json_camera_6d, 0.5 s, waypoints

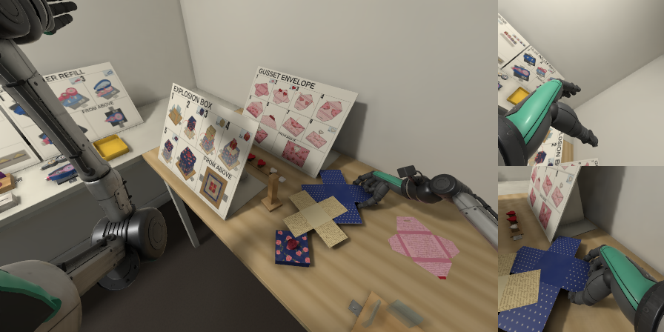R 346 92 645, -52 60 61, 8 -67 73, 41, tips 15 8 124, 15 85 125, 6 43 71, -10 40 63, -21 39 56. L -278 -303 340, 41 -63 66, 91 25 -33, 96, tips 15 12 123, 21 -106 124, 4 -106 125, -13 -107 122, -28 -104 102. Base. Camera 525, -3 -74 -67
{"right": {"position": [0.346, 0.092, 0.645], "rotation": [-0.853, -0.430, -0.297, 0.085, -0.674, 0.733], "gripper": 0.041, "thumb": [0.015, 0.008, 0.124], "index": [0.015, 0.085, 0.125], "middle": [0.006, 0.043, 0.071], "ring": [-0.010, 0.040, 0.063], "little": [-0.021, 0.039, 0.056]}, "left": {"position": [-0.278, -0.303, 0.340], "rotation": [-0.045, -0.733, -0.679, 0.912, 0.247, -0.328], "gripper": 0.096, "thumb": [0.015, 0.012, 0.123], "index": [0.021, -0.106, 0.124], "middle": [0.004, -0.106, 0.125], "ring": [-0.013, -0.107, 0.122], "little": [-0.028, -0.104, 0.102]}, "base": [0.000, 0.000, 0.000]}

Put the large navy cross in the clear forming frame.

{"right": {"position": [0.348, 0.088, 0.643], "rotation": [-0.852, -0.430, -0.297, 0.085, -0.674, 0.733], "gripper": 0.039, "thumb": [0.015, 0.011, 0.124], "index": [0.015, 0.083, 0.125], "middle": [0.006, 0.043, 0.071], "ring": [-0.010, 0.041, 0.063], "little": [-0.021, 0.039, 0.057]}, "left": {"position": [-0.278, -0.303, 0.340], "rotation": [-0.045, -0.733, -0.679, 0.912, 0.247, -0.327], "gripper": 0.096, "thumb": [0.015, 0.012, 0.123], "index": [0.021, -0.106, 0.124], "middle": [0.004, -0.106, 0.125], "ring": [-0.013, -0.107, 0.122], "little": [-0.028, -0.104, 0.102]}, "base": [0.000, 0.000, 0.000]}
